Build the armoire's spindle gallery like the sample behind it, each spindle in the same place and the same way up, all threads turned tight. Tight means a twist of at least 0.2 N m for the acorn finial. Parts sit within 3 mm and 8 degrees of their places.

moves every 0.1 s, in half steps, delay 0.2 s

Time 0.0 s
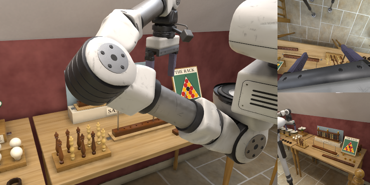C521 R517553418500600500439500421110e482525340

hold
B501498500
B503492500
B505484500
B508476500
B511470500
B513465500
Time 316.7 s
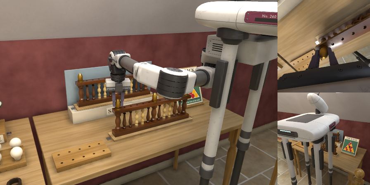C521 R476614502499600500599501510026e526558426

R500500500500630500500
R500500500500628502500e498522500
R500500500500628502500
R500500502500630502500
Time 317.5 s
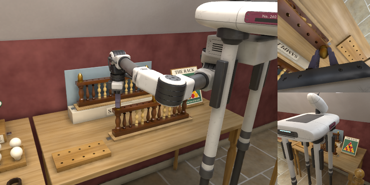C521 R477614502500600501488500401026e525565426

R500500502500554500500
R500500502500516500500
hold
hold
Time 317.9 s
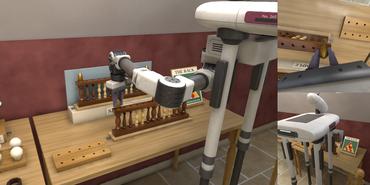C521 R477614502500600500436500423026e525566426

R500500502500500500510
R500500502500500500509
hold
hold
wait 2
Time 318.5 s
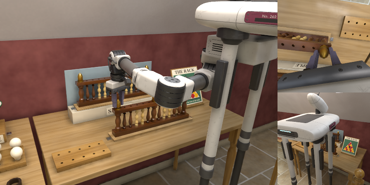C521 R476614502500600500435500424035e525566426

R500500500500472500500
R500500500500426500500e503502496
R500500500500388500500
R500500500500372500500
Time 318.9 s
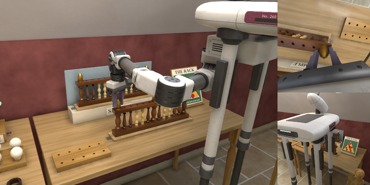C521 R476614502499600500445500416035e525566426

R500500500500370500500
R500500498502370500500
R500500498502372500500
R500500500500372500500
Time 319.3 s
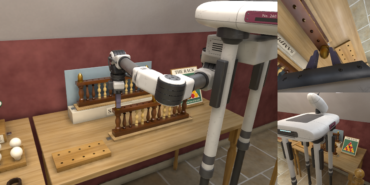C521 R476614502499600500529500404035e525565426

R500500500500372498500
R500500500502370498500
R500500500502370500500
R500500500500370500500
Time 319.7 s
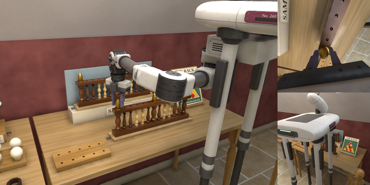C521 R476614502499600500593501462035e525561426

R500500500500372500500
R500500500500372500500
R502500500502370500500
R500500500502370500500
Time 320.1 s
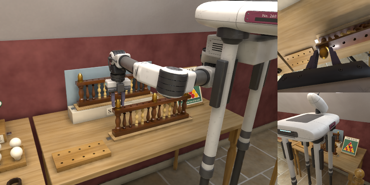C521 R476614502499600500587501549035e526557426

R500500500500370500500
R500500500500372498500
R500498500502372498500
R500500498500370500500
